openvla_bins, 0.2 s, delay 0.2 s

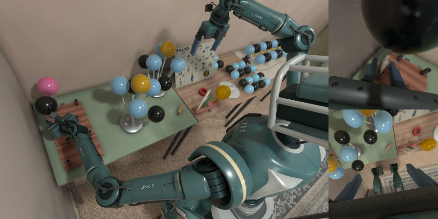R 167 -251 798, -23 58 78, 83 -30 47, 110. L -514 48 874, -81 -20 55, 55 -59 59, 29. Base. Camera 908, 23 -58 -78

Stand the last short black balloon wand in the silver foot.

128 128 128 128 128 128 255 128 129 128 128 128 128 66 128 128 128
